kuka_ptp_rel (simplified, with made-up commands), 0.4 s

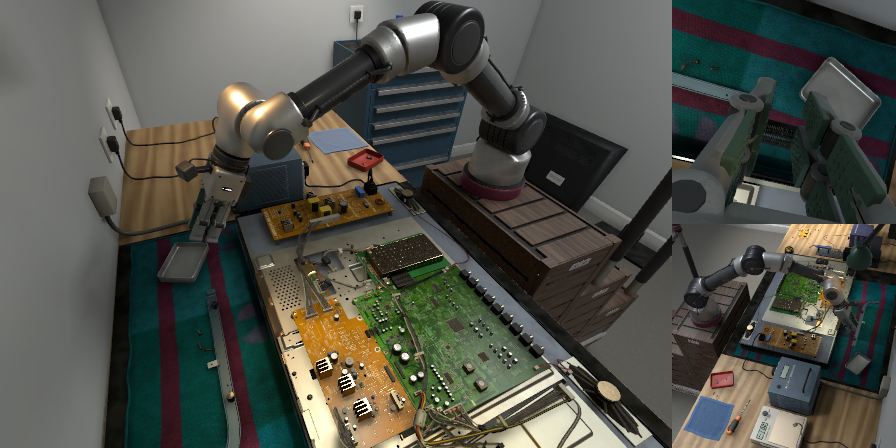R joints -10 49 63 -7 41 14, 1091 -25 983, 46 0 -89, -1 -100 0, 24. Camera 1070 546 1430, -32 -70 -64, -92 40 3

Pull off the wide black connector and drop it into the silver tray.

PTP_REL {A1 5.87, A2 9.43, A3 -14.04, A4 4.25, A5 2.66, A6 -8.88}
GRIP(10.2)
